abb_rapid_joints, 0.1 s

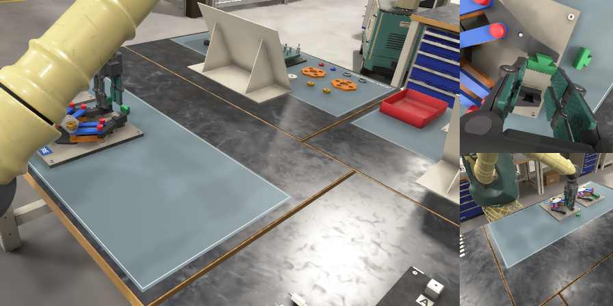R joints 133 28 34 104 -55 -56 -5, 742 -180 85, 0 -1 -100, 78 -63 1, 36. Torso joints 563. Base. Camera -342 -632 648, 84 5 -54, 12 -99 9
MoveAbsJ [133.0,28.1,33.9,103.9,-55.0,-56.3,-5.4], vmax, fine, tool0;
g_MoveTo 35.6;
Set_torso [562.8];
Set_base [0.0,0.0,0.0];

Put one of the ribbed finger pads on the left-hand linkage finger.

MoveAbsJ [132.8,28.1,33.8,103.8,-55.0,-56.1,-5.4], vmax, fine, tool0;
g_MoveTo 0.2;
